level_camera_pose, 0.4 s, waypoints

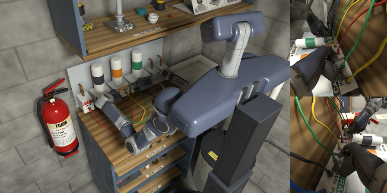R -31 944 1198, -43 68 60, -81 0 -58, 7, tips 23 30 108, 18 60 107, 7 45 63, -10 43 56, -22 42 51. L -201 944 1073, -43 68 59, -81 0 -59, 23, tips 17 -21 107, 16 -74 107, 6 -44 73, -10 -41 62, -21 -40 56. Base. Camera 1040, 1 65 76, 100 -1 0
R492736550457568560419500442007t500500500i500500500m500500500r500500500l500500500 L450736518457568559419500441023t500500500i500500500m500500500r500500500l500500500 B500500500

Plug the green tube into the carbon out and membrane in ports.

R513726544471568567408500460026t494488499i498515501m500499509r500498507l500498506 L459726504446568549433500426027t500503499i500499500m500500502r500500503l500500502
